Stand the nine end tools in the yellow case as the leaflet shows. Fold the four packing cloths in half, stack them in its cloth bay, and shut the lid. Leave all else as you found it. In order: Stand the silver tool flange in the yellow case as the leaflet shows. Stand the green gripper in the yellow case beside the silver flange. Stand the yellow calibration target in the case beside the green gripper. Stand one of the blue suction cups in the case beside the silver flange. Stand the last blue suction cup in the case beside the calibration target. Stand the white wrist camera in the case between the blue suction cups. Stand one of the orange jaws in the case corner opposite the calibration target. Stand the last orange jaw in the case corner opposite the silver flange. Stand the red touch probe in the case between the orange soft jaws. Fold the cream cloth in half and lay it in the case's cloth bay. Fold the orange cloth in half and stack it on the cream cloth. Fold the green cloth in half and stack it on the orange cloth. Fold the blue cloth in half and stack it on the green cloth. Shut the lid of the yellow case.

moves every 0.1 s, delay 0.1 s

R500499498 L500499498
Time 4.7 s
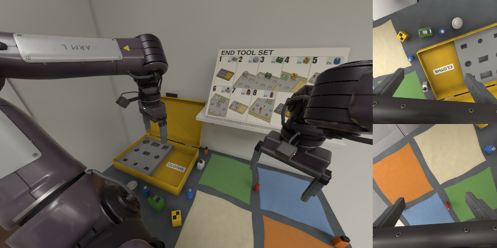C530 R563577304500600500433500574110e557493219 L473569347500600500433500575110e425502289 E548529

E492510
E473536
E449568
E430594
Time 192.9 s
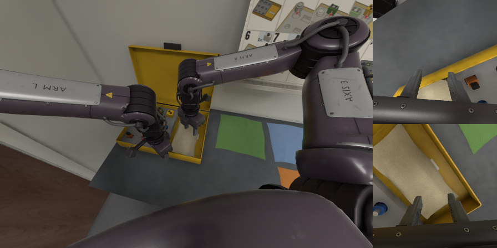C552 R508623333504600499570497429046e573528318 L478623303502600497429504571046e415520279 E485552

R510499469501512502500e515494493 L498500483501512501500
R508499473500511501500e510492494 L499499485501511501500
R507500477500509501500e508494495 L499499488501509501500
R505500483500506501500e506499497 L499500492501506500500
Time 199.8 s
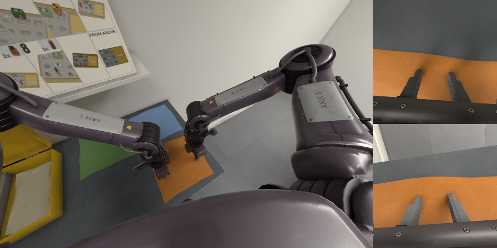C552 R512650316500600500549500413046e574540321 L475650295500600500451500587046e418534286 E485552

L499501500500500500500
hold
R499500499500500500495 L499501499500500500495
hold
hold
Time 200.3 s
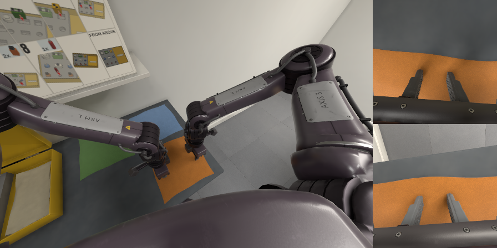C552 R512650316500600500550500413042e574540321 L475650295500600500451500587042e417534286 E485552

hold
R500501499
hold
R500501499500501500495 L500501499500500500495
hold
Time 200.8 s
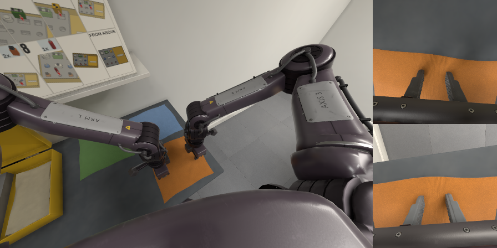C552 R512650316500600500549500413038e574540321 L475650295500600500451500587038e417534286 E485552

R500501500500500500500
hold
R500501499500500500495 L499501499500500500495
hold
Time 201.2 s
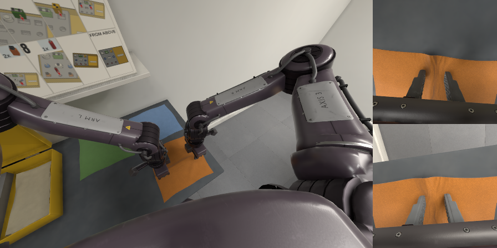C552 R512650316500600500549500413029e574540321 L475650295500600500451500587029e417534286 E485552

hold
hold
R500501499500500500495 L500501499500500500495
hold
hold
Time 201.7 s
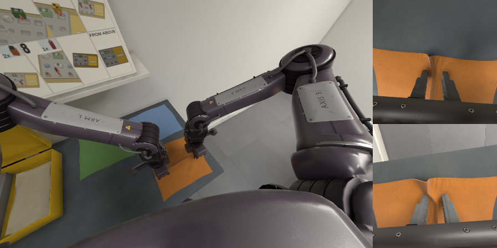C552 R512650316500600500549500413025e574540321 L475650295500600500451500587025e417534286 E485552

hold
R500501499500500500495 L500501499500500500495
hold
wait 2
R500501500500500500495 L499501499500500500496
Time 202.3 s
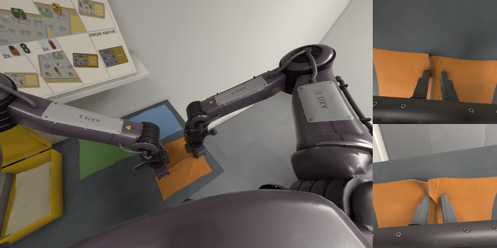C552 R512650316500600500549500413020e574540321 L475650295500600500451500587020e417534286 E485552

hold
hold
hold
R500501499500500500496 L499501499500500500495
hold
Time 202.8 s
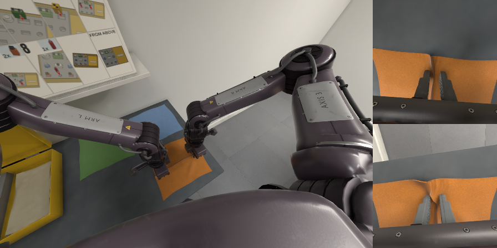C552 R512650316500600500549500413013e574540321 L475650295500600500451500587012e417534286 E485552

hold
hold
R500501499500501499496 L499501499500500500496
hold
R500501499500500500500 L499502500
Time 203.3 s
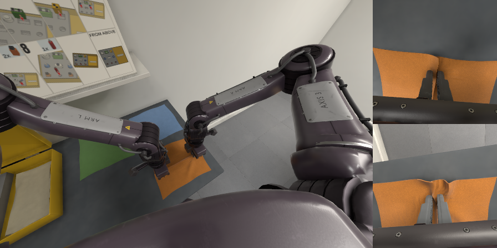C552 R512650316500600500549500413008e574540321 L475650295500600500451500587008e417534286 E485552

hold
R501501499500500500495 L499502500500500501495
hold
hold
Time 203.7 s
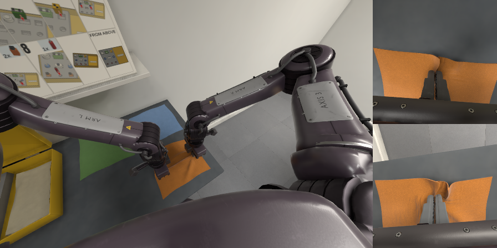C552 R512650316500600500549500413002e574541321 L475650295500600500452500587002e417534286 E485552

L498502501501499500500
hold
hold
R501498500 L498498500
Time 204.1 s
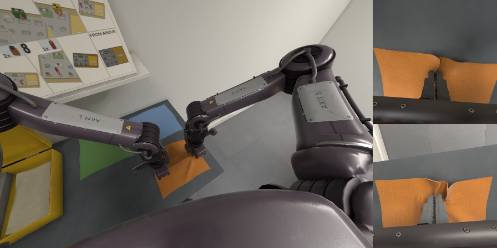C552 R512650316500600500549500413002e574541321 L475650295500600500451500587002e417534286 E485552

R501493500 L498494500
R500487500 L499487499
R500482499 L500482498
R500478498 L500479498
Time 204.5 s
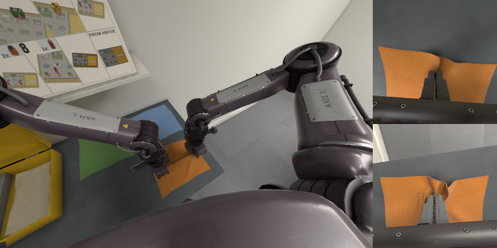C552 R512646316500600500549500413002e575539320 L475646294500600500451500587002e417532285 E485552

R501477499 L499477498e498485493
R500476499 L499476499e497483492
R500476499 L500476499e496485492
R500476500 L500475499e496486491
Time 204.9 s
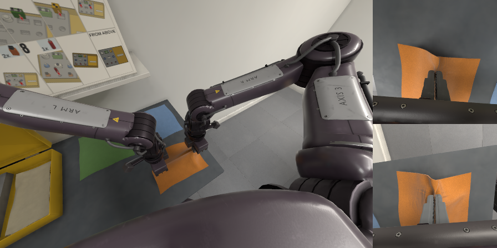C552 R512637316500600500549500413002e578534319 L475637295500600501451499587002e415526282 E485552

R500476499e502485495 L499476499e496487491
R500475499 L499476498e496487491
R500475499 L500476499
R500476499 L500476499
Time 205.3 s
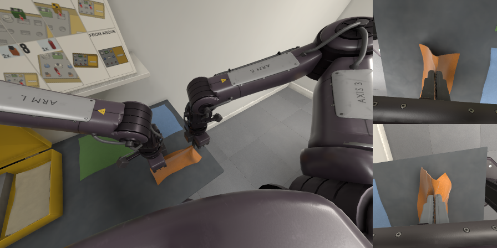C552 R512625316500600500549500413002e580528316 L475625294500600501451500587002e413519278 E485552

R500476499 L500476499
R500476499e501483492 L499476499
R500476499e499477489 L499476498
R500476499 L500476498
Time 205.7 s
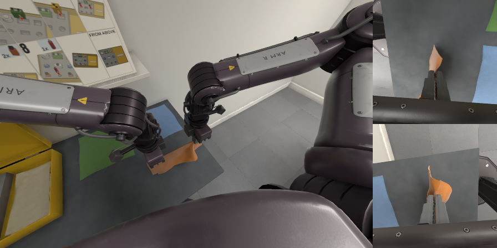C552 R512616316500600500549500413002e582522313 L475616295500600500451500587002e411514273 E485552

R500477499 L500477499
R500480500e500486492 L500480499
R500483500e498482490 L500483499
R500488499e498488493 L499488499
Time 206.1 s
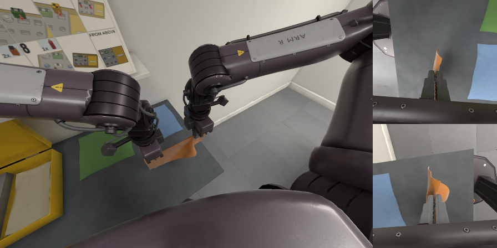C552 R512605316500600500549500413002e583515309 L475605294500600500451500587002e409510269 E485552

R500492498 L499492499
hold
L500499499
hold
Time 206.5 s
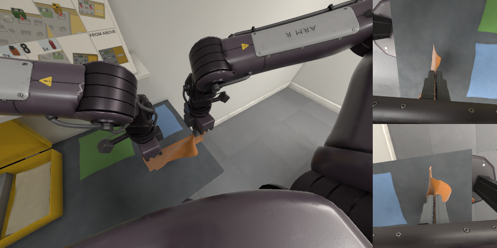C552 R512602316500600500549500413002e583511306 L475602295500600500451500587002e409508267 E485552

hold
hold
hold
hold
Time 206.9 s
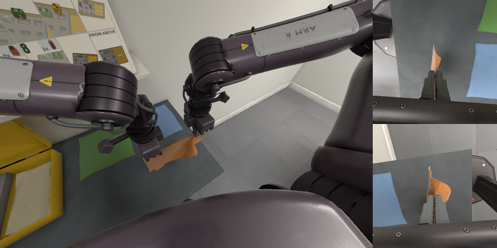C552 R512603316500600500549500413002e583511306 L475602295500600500451500587002e409508267 E485552

hold
hold
hold
hold
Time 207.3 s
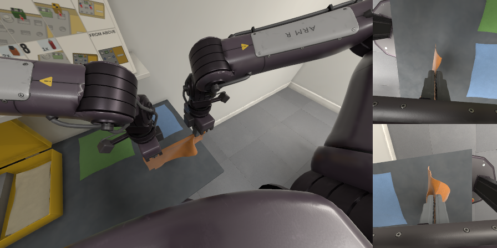C552 R512603316500600500549500413002e583511306 L475603295500600500451500587002e409508267 E485552

hold
hold
hold
hold
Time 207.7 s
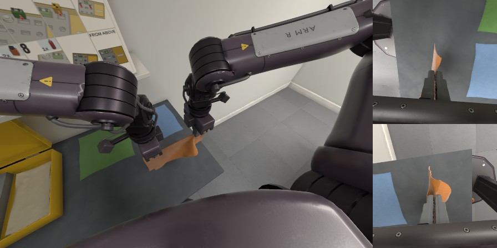C552 R512603316500600500549500413002e583511306 L475603295500600500451500587002e409508267 E485552

hold
hold
hold
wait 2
B498503500
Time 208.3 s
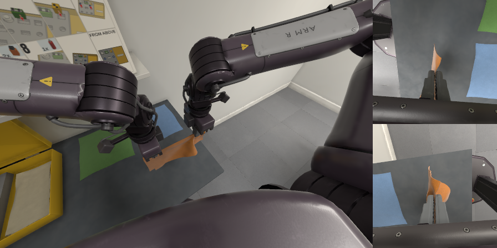C552 R512603316500600500549500413002e583511306 L475603295500600500451500587002e409508267 E485552

B492512500
B484524501
B476535501
B470543501
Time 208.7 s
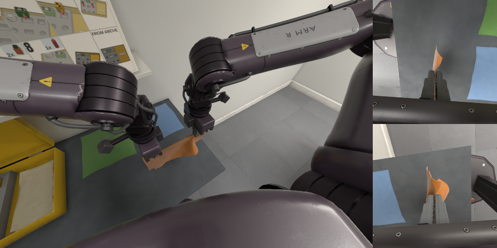C553 R511603315499600499549500413002e581511305 L474603294499600500451500587002e407508265 E485552

B467547501
B467547502
R502500502500500500500 B469544502
B474537501
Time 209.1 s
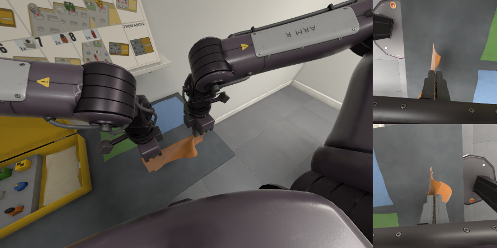C552 R512602316500600500549500413002e583511307 L475602295500600501451499587002e410508268 E485552

B481527500
B489516500
hold
hold
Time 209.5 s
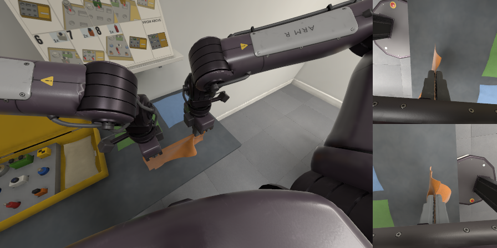C552 R513602317501600500549500413002e583511307 L475603295500600501451500587002e410508269 E485552

hold
hold
hold
hold
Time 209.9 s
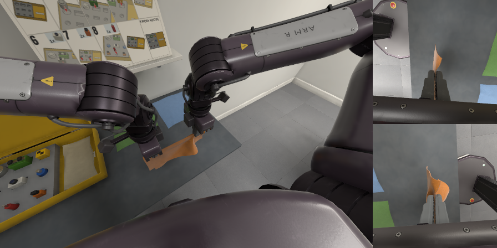C552 R512603316500600500549500413002e582511306 L475603294500600500451500587002e409508267 E485552

L499499498500499500500
L500500500
hold
hold
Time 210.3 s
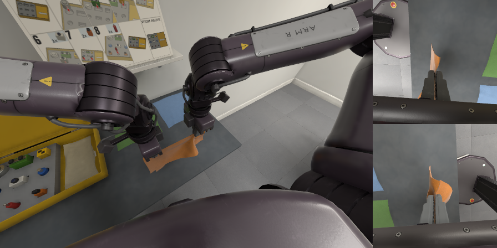C552 R512602316500600500549500413002e583511307 L475603295500600500450500587002e409508268 E485552

hold
hold
hold
hold
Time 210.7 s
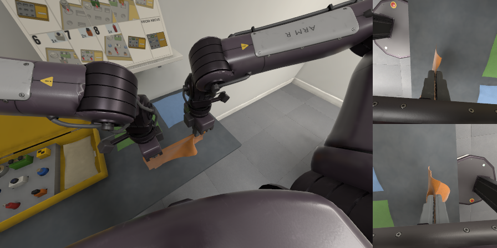C552 R512602316500600500549500413002e583511306 L475603295500600500450500587002e409508268 E485552

hold
hold
hold
hold
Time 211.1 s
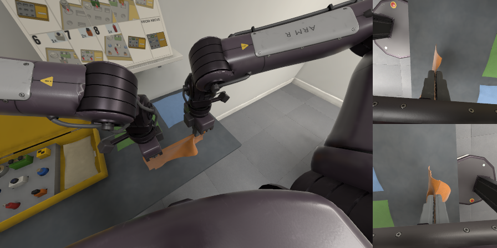C552 R512602316500600500549500413002e583511306 L475603295500600500450500587002e409508267 E485552

hold
hold
hold
hold
